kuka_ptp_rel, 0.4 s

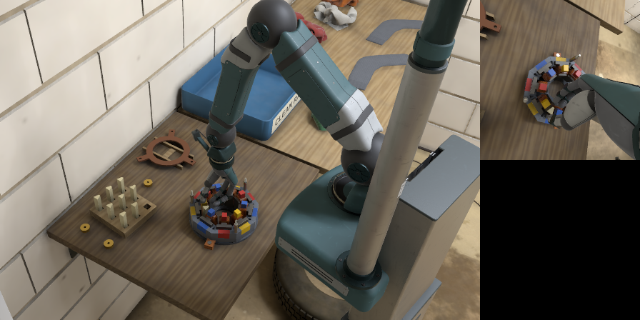R joints -12 43 125 16 119, 431 99 102, 13 56 -82, -27 -77 -58, 25, tips 15 27 124, 24 67 126, 6 67 125. Torso joints 789. Base. Camera -300 812 1214, 48 -55 -68, -72 -70 5

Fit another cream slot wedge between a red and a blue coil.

PTP_REL {A1 -2.74, A2 -3.47, A3 -4.90, A4 7.73, A5 -2.81}
